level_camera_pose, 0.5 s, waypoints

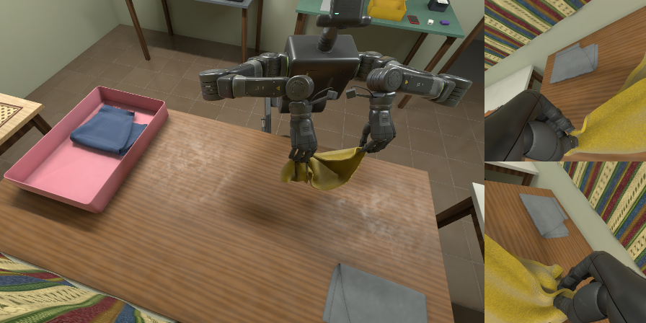R 210 618 455, 0 100 0, 20 0 -98, 2, tips 17 38 124, 21 56 126, 9 53 126, -12 47 122, -27 49 109. L 430 618 492, 0 100 0, -14 0 99, 0, tips 18 -36 125, 21 -52 126, 3 -50 127, -13 -47 121, -28 -49 109. Base. Camera 870, 2 82 57, 100 -2 0
R553655364500600500520500402002t500500500i500500500m500500500r500500500l500500500 L608655373500600500486500599000t500500500i500500500m500500500r500500500l500500500 B500500500

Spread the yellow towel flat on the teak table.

R552655364500600500520500402000t505544473i498473486m497486493 L607654373500600500486500599000t504453472i497527486m502515491 B475474347
